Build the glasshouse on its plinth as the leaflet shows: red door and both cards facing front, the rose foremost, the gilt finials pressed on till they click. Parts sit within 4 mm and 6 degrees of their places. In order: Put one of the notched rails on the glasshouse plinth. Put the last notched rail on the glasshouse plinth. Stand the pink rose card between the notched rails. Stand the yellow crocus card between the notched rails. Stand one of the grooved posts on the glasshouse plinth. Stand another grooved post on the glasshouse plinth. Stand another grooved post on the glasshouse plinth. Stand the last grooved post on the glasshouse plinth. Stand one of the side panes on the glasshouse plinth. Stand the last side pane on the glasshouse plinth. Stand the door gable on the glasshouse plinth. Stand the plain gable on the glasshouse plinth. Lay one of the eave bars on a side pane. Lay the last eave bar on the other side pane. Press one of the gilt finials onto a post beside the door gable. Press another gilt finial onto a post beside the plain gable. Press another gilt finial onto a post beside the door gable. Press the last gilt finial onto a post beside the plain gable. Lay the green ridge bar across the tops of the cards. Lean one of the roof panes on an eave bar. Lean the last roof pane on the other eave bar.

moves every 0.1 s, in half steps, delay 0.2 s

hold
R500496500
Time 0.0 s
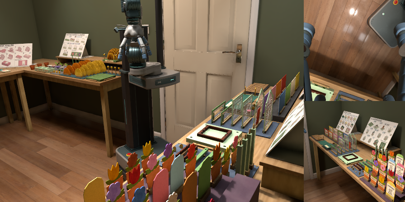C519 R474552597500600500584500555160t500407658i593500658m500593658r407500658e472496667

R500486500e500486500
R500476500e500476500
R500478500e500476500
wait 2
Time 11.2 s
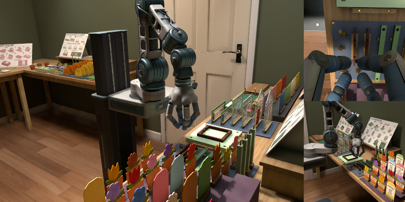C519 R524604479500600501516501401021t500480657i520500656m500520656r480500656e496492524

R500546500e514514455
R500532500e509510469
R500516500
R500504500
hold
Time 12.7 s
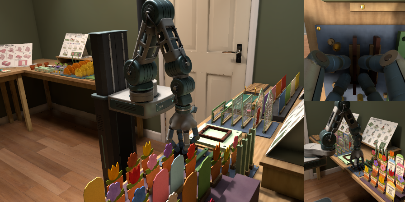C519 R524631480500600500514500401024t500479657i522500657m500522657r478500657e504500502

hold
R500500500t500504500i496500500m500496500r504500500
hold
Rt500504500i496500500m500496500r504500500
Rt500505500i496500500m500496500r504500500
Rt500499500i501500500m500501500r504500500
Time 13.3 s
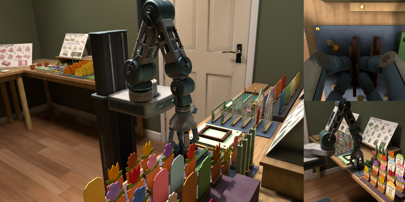C519 R525631480500600500514500401018t500482657i519500657m500519657r481500657e504500501

Rt500503498i496500498m500496498r503500498
Rt500508496i488500494m500488494r511500494
Rt500513494i481500490m500481490r518500490
Rt500514492i478500488m500478488r521500488
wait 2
R500482500t500514493
R505462504500496500500e465484529
R524446521500474500500e459482544
R547452541502446501500i484500491m500484491r515500492e477490543
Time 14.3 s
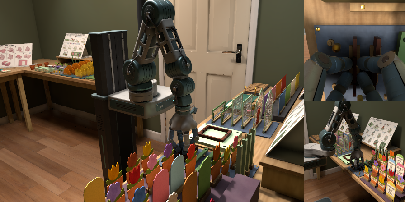C519 R525631480500600500514500401017t500482657i519500657m500519658r482500657e504500502

R570468556504426501500e507496533
R580482567504416501500e530500526
R582490571504410501500
R583494572504410501500
R582496571504410501500
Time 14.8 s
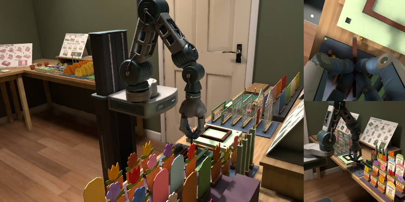C519 R538620490500600501559501419008t500487655i514500656m500514656r487500655e501497511

R580496569503412500500
R578498565503416500500
R572504561503424500500
R550512543503446500500
R526520525503468500500
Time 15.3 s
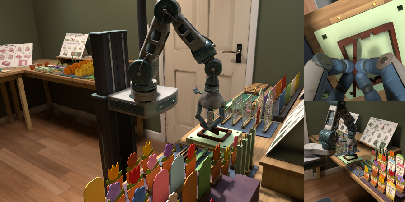C519 R559619508497600503599504486008t500487655i514500656m500514656r487500655e516499517

R508514509
R504506501
hold
hold
R498504499502500497500
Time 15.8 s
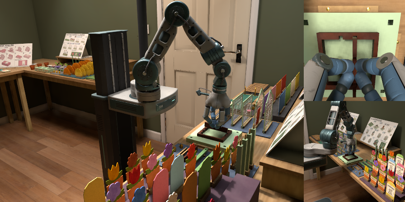C519 R566622515496600504599504514008t500487655i514500656m500514656r487500655e524501519

R497506500506498495500
R497506500
R500506500t500510495i483499491r514499492
R502504501i483499491r514499492
R502502501500498500500i483499490m501484491r514499492
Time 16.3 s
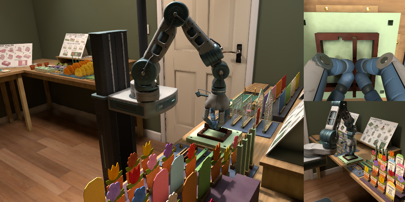C519 R566623515498600506599501515008t500487655i514500656m500514656r487500655e523501518

R500500503
R502502504500496500500i483499490m501484491r514499492
R502502501i483499490m501484491r514499492
R500504497500500500500i483499490m501484491r514499492
R501504496i483499490m501485491r514499492
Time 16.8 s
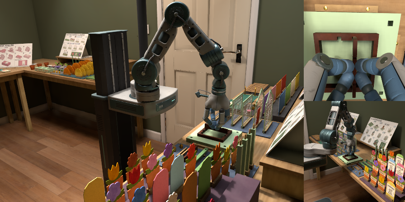C519 R566624515498600506599501517008t500487655i514500656m500514656r487500655e524502518

R502506497i483498490m501484491r514498492
Ri483498490m501484491r514498492
Ri483498490m501484491r514498492
R500502500500502500500i484498490m501484491r514498492
R502502501500504500500i484498490m501484491r514498492
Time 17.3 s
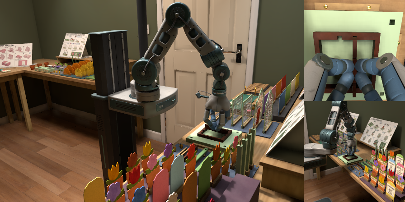C519 R567625515498600506599501516008t500487655i514500656m500514656r487500655e525502518

R502502501500506500500i484498490m501484491r514498492
R502502501i484498490m501484491r514498492
R500502500500502497500i484498490m501484491r514498492
R500502500498498496500i484498491m501484491r514498492
R499502502498496496500t500510494i484498491m501484491r514498492
